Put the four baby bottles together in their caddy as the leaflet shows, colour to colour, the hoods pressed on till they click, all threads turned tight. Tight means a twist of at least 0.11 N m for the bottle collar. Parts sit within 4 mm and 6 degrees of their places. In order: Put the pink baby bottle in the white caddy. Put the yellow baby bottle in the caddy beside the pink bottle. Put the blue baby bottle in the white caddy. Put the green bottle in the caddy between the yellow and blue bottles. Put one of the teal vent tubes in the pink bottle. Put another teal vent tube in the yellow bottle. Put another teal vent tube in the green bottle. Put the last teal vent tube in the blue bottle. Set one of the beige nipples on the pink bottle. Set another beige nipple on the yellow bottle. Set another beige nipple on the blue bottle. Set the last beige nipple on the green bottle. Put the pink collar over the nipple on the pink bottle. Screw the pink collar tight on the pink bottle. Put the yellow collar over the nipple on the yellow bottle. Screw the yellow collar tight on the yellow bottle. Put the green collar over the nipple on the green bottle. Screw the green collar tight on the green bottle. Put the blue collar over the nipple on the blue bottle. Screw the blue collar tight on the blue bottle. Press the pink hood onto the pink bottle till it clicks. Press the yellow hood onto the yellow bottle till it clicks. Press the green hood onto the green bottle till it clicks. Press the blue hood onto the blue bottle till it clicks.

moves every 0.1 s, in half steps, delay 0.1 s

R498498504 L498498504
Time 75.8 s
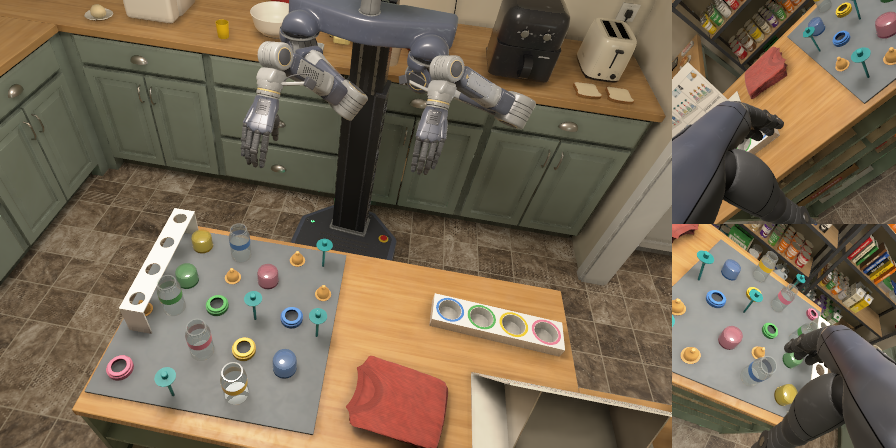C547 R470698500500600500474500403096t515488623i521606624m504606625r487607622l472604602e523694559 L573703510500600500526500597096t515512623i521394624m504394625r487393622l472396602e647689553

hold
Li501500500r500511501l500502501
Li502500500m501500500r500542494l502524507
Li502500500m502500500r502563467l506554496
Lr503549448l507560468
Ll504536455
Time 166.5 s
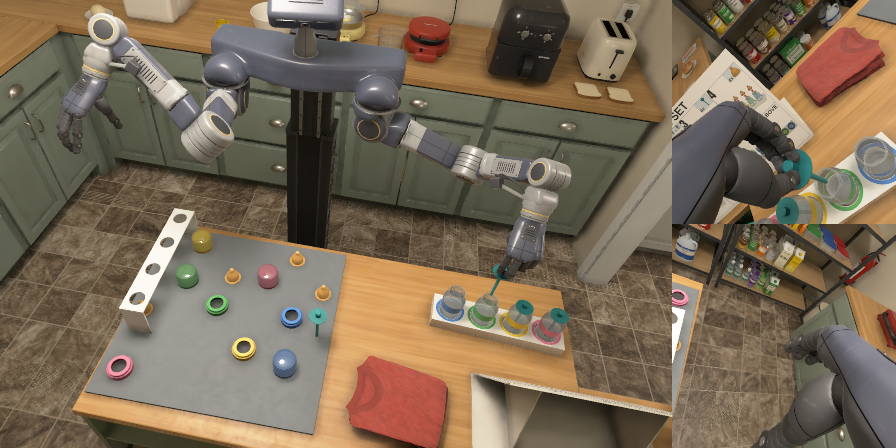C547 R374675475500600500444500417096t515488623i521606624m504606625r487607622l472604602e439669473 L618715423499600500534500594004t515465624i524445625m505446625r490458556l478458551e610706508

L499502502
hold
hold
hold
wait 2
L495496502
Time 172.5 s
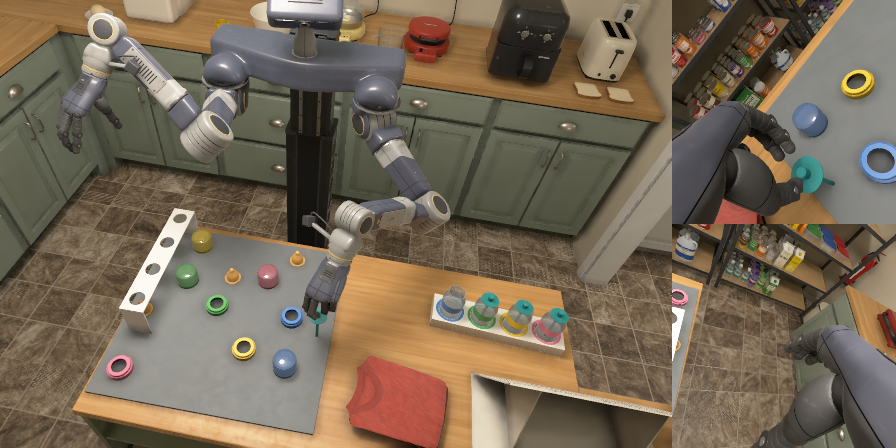C547 R374675475500600500444500417096t515488623i521606624m504606625r487607622l472604602e439669473 L508739407500600500549500587025t515473624i523433625m507433626r490460566l479461559e578720473

hold
L503498503
hold
L504498502
hold
hold
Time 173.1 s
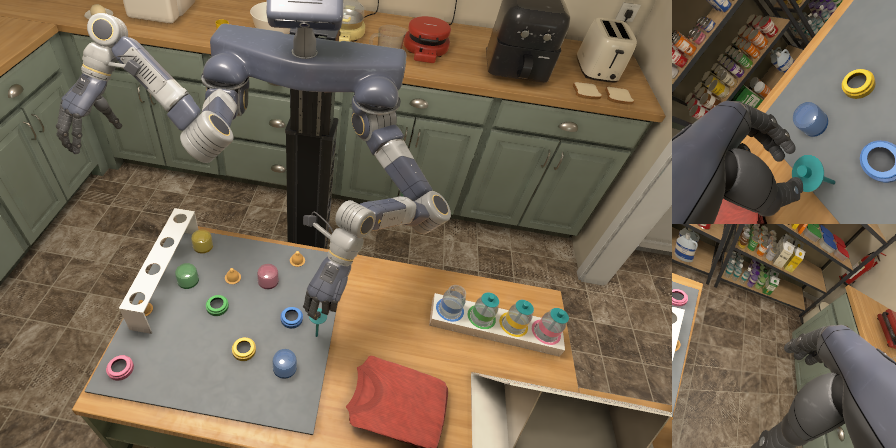C547 R374675475500600500444500417096t515488623i521606624m504606625r487607622l472604602e439669473 L509738408500600500549500587025t515473624i523433625m507433626r490460566l479461559e579721473

hold
L498518504
L498536504t500497500i500503500m500505499
L501538503t500496500i500504500m500506499
L501530503i500504500m500505500
L499516502t500497500i500504500m500504500
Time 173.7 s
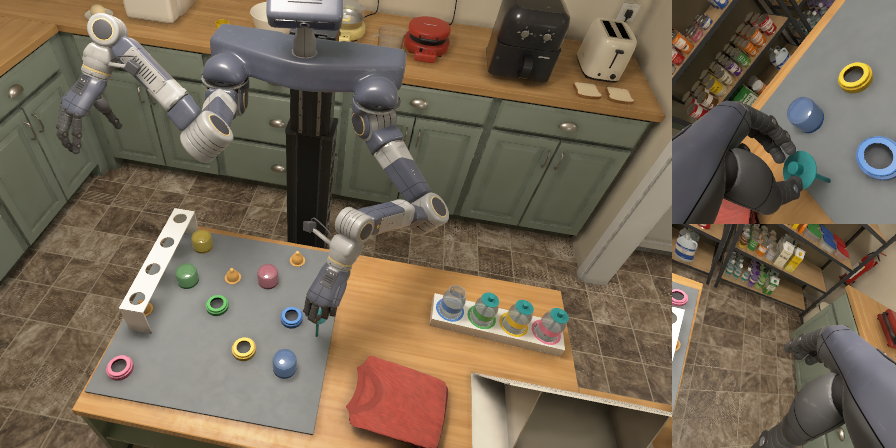C547 R374675475500600500444500417096t515488623i521606624m504606625r487607622l472604602e439669473 L509745408500600500549500587018t515470624i523436625m507438625r490460566l479461559e578725476

Lt500497500i500504500m500505500
Lt500497500i500504500m500505500
Lt500496500i500504500m500505500
Lt500496500i500504500m500505500
Lt500501500i500505500m499500500
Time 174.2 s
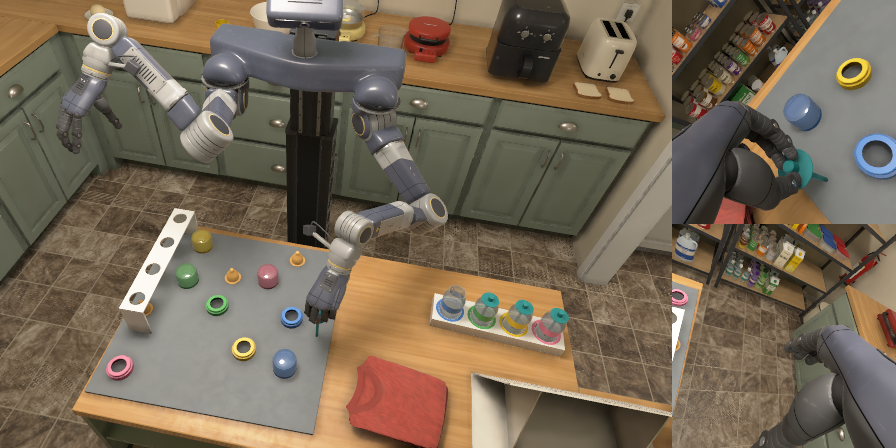C547 R374675475500600500444500417096t515488623i521606624m504606625r487607622l472604602e439669473 L509747408500600500549500587010t515467624i523441625m507444625r490460566l479461559e578725476

Li500505500m500499500
Lt500494499i500501500m500503499
L503492503t501487497i499501499m500506498r500500497l500499498
L511478505t501489497m500505498l501500497
L533464509500502500500t501489497i499504498m499506497r500500497l501500497e524482504
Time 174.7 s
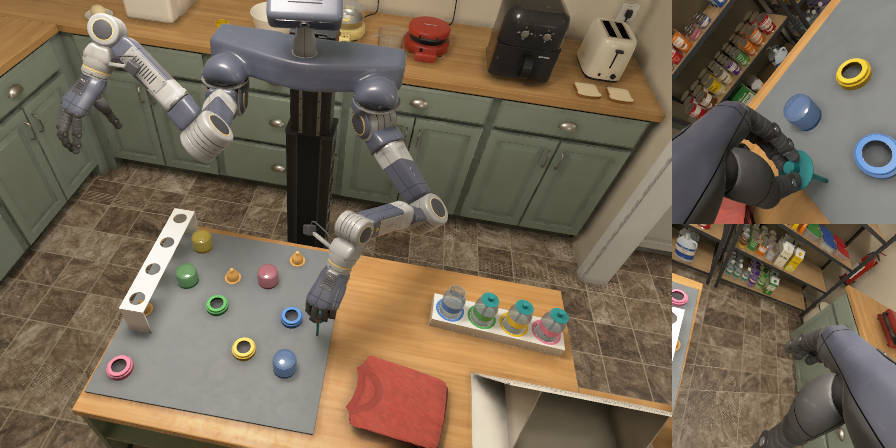C547 R374675475500600500444500417096t515488623i521606624m504606625r487607622l472604602e439669473 L509746408500600500549500587007t515466625i524444626m507445626r490460566l479461559e578725476

L566456515500504500500t501489497i499506498m499507497r500500497l501500498e542482519
L593456523500506500500t501488496i499506497l500500498e551490537
L610456528500506500500t501487496i499507497r500500497l500500498e555492547
L617456527500506500500t501486495m500506497l500500498e554492551
L617458527500508500500t501485494i498508497m500507496r499500497l500499498e547492550
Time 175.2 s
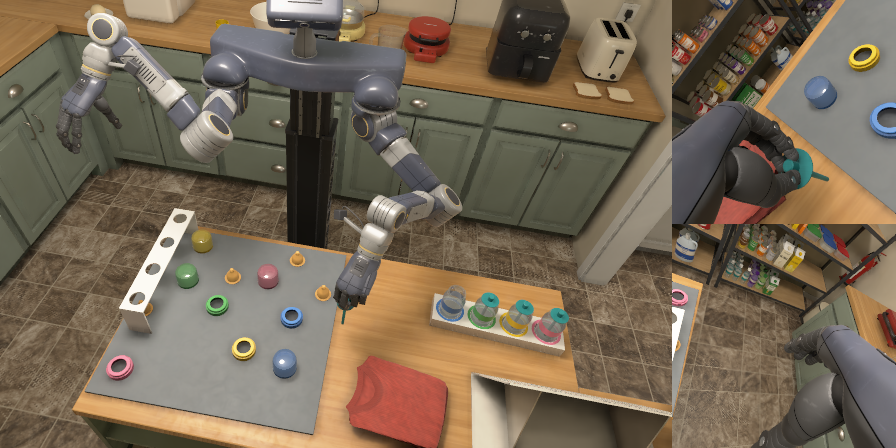C547 R374675475500600500444500417096t515488623i521606624m504606625r487607622l472604602e439669473 L528735412500600500552500585005t516465624i524443625m506447625r491460561l479461555e590722483

L617458527500508500500t501484494i498509497l500499498e542490548
L617458527503508499500r500499498e538482542
L617460527503508499500r500499498l500499499e535478538
L617460527500506500500l500499499e532476536
L617460529500506500500e527474532
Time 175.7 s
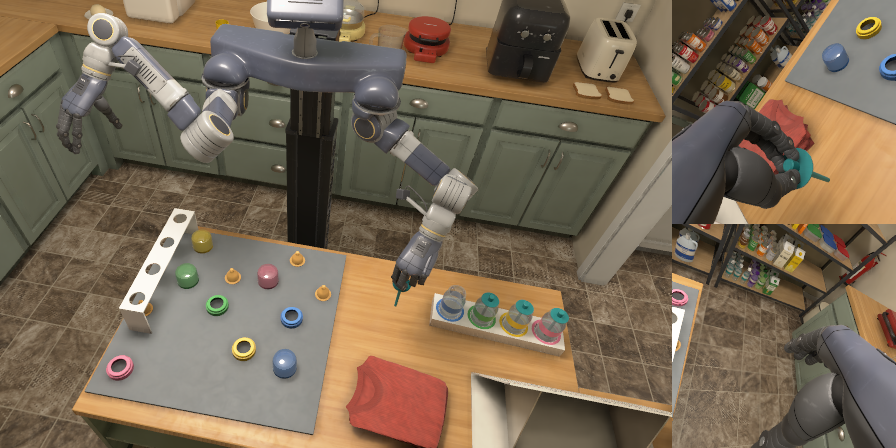C547 R374675475500600500444500417096t515488623i521606624m504606625r487607622l472604602e439669473 L561724419500600500559500581005t516464624i524443625m506447625r490459557l479459552e602718497

L617460529500508500500r500499499l500499499e525468527
L609468526501506498500
L593476523501504498500
L567488517
L537504510500502500500
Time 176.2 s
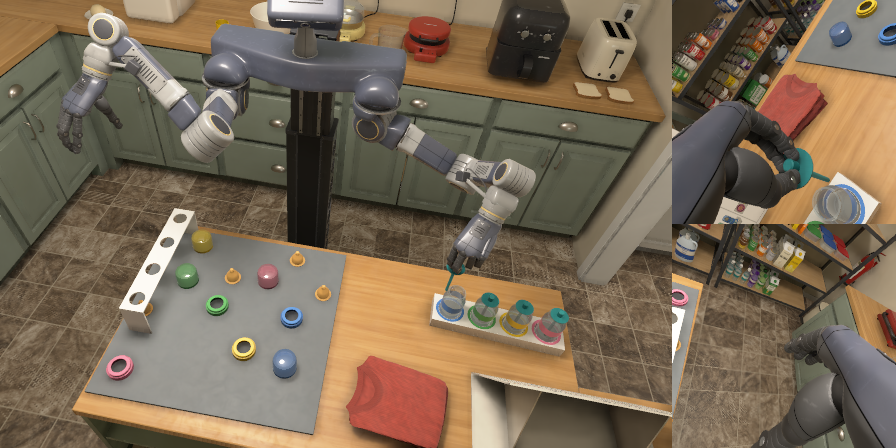C547 R374675475500600500444500417096t515488623i521606624m504606625r487607622l472604602e439669473 L592715426500600500563501578005t516464624i524443625m506447625r490458556l478458551e608711505

L515510507
L503504503501500498500
hold
L497498503
hold
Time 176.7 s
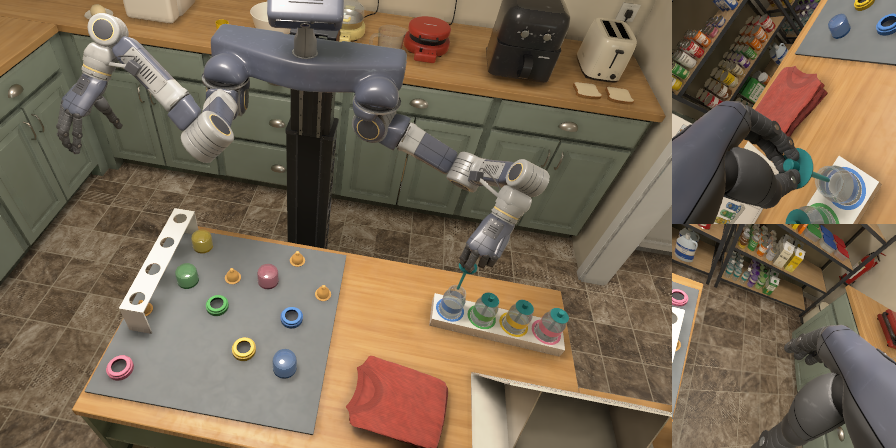C547 R374675475500600500444500417096t515488623i521606624m504606625r487607622l472604602e439669473 L597716427500600500564500577005t516464624i524443625m506447625r490458556l478458551e608711506

L497508501
L498522499
L497538501499500497500
L499552502e493528515
L499558502499500497500e493530516
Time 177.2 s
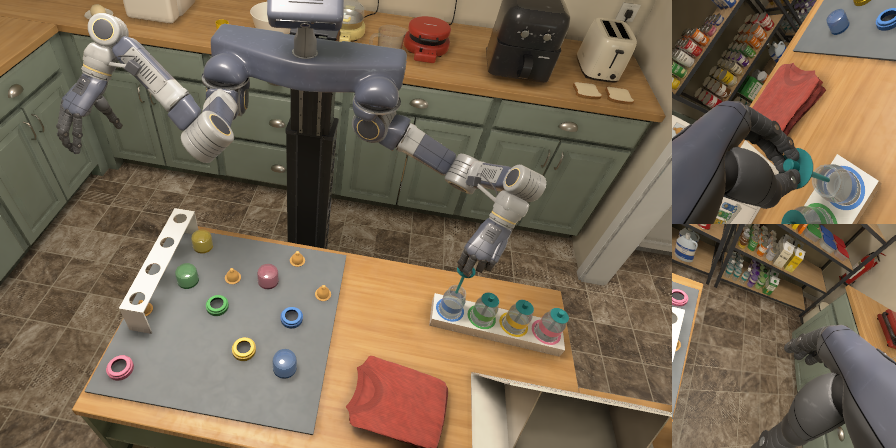C547 R374675475500600500444500417096t515488623i521606624m504606625r487607622l472604602e439669473 L597721427501600500564500577005t516464624i524443625m506447625r490458556l478458551e608714507

L498560504e489534515
L497558503e487536514
L497554501e488532512
L499544502
L499530502
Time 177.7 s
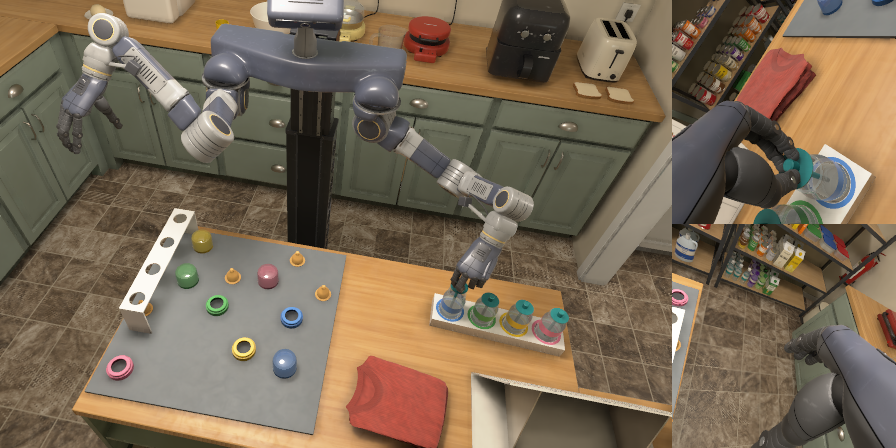C547 R374675475500600500444500417096t515488623i521606624m504606625r487607622l472604602e439669473 L597738427502600500564499577005t516464624i524443625m506447625r490458556l478458551e605723511

L498516504
hold
hold
hold
hold
hold
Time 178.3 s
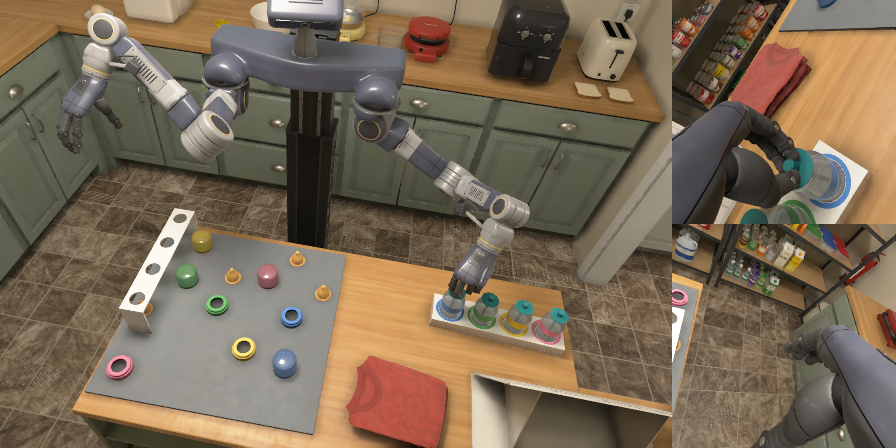C547 R374675475500600500444500417096t515488623i521606624m504606625r487607622l472604602e439669473 L597742427502600499564499577005t516464624i524444625m506447625r490458556l478458551e604726512

Lt500492498i499505498m500504498r500499500
L499498502501502498500t501500500i500501500m500501500r500500499
Lt500501500i500498500m500498500r500501500
Lt500502500i500497500m500497500r500501500
Lt500503500i500496500m500496500
Lt500506500i500493500m500489500r500501502l500501501
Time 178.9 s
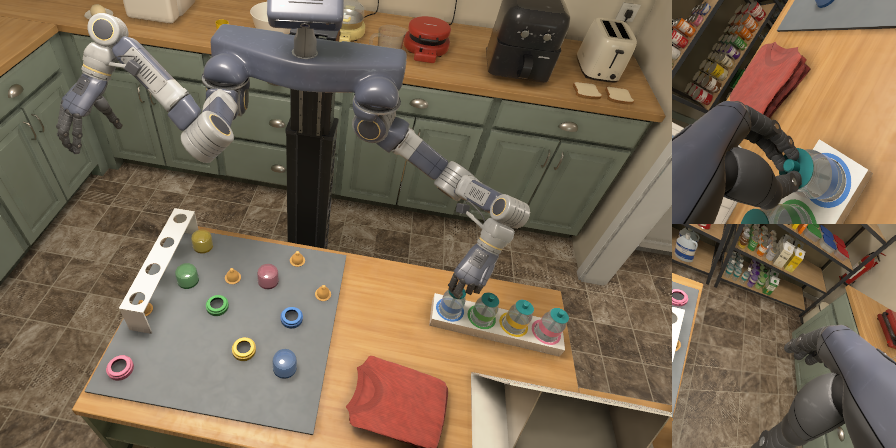C547 R374675475500600500444500417096t515488623i521606624m504606625r487607622l472604602e439669473 L597742427503600500564498576009t516467624i524442625m506445625r490459556l478458550e604726512

Li500492500r500501503l501502505
Lt499502500i499493500m500494500r500501507l500501504
L495498502i499495500l501502504
Ll500501504
Li500500501r500500502l501501504
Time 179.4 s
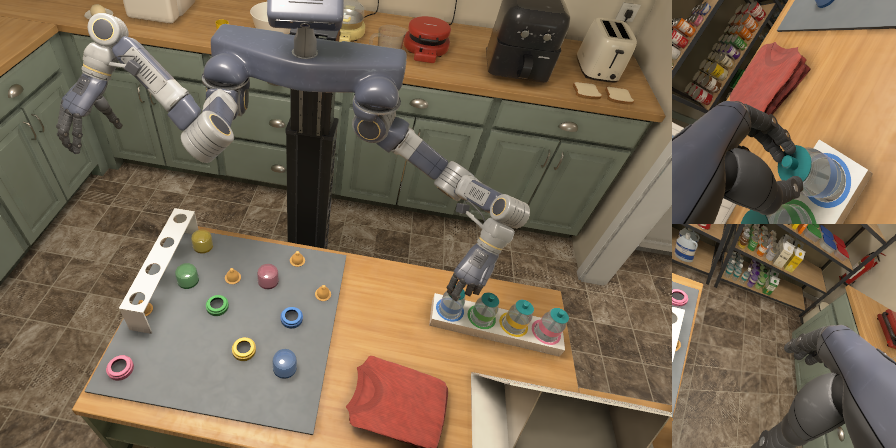C547 R374675475500600500444500417096t515488623i521606624m504606625r487607622l472604602e439669473 L597742427503600500564498576024t515472624i523433625m506434625r490460562l478460555e604726512

Li500502500r500500502l500500502
Li500503500l500500502
Lr500500502l500500501
L497490503t500509500i500492500m500491500
L495474502t500511500i500490500m500489500
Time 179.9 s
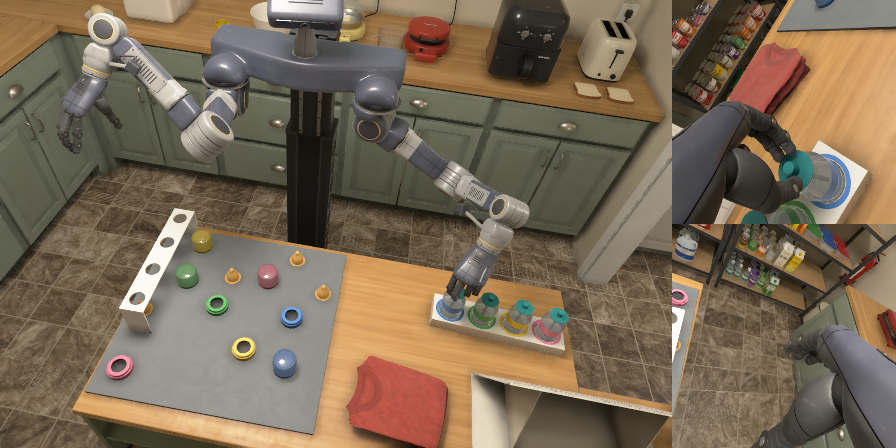C547 R374675475500600500444500417096t515488623i521606624m504606625r487607622l472604602e439669473 L597742427503600500564498576023t515472624i523434625m506434625r490460565l478461559e604726512

L478470505
L449480512
L416494517i500499500e489520504
L388504519499500502500e482530505
L374510522e477534498
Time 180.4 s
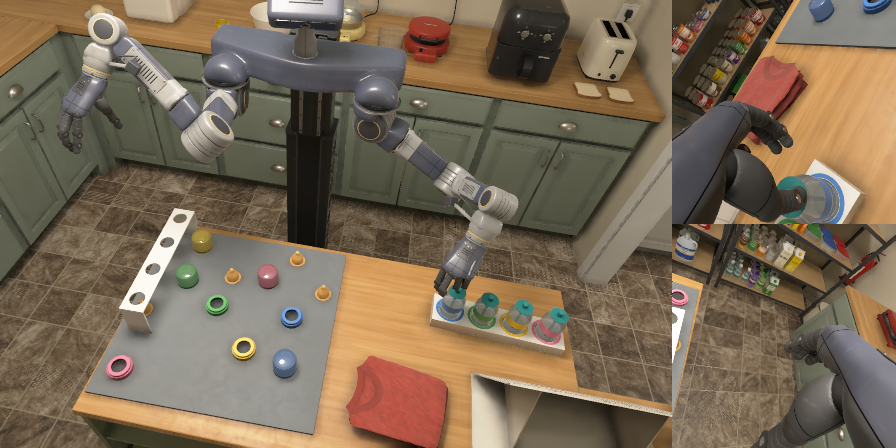C547 R374675475500600500444500417096t515488623i521606624m504606625r487607622l472604602e439669473 L586738429503600500564498576044t515482624i523424625m507423625r491460566l479461560e603727511

L371512523e474532490
L371512523e474526484
L371512523e473522477
L371512523e473520468
L371512523499500502500e470516460
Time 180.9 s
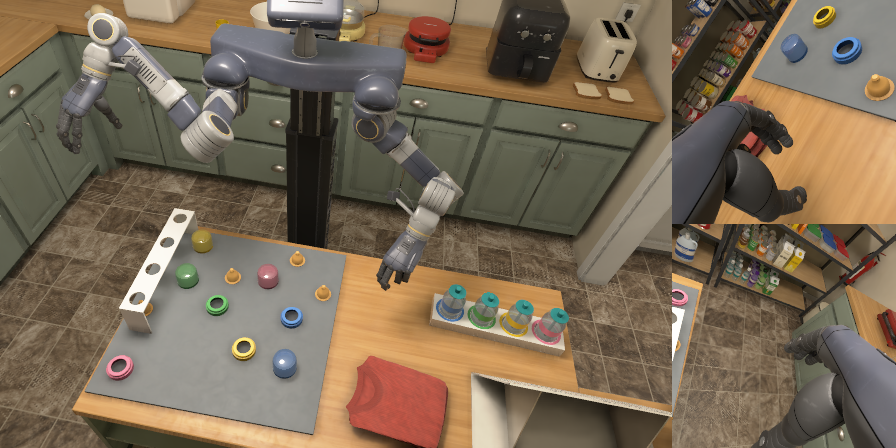C547 R374675475500600500444500417096t515488623i521606624m504606625r487607622l472604602e439669473 L551741434502600500564499576044t515483624i523424625m507423625r491460566l479461560e596735508

L373512523e467510452
L373512523e461506445
L371512523e454502437
L371512523499498502500e446500431
L373512523e437498430
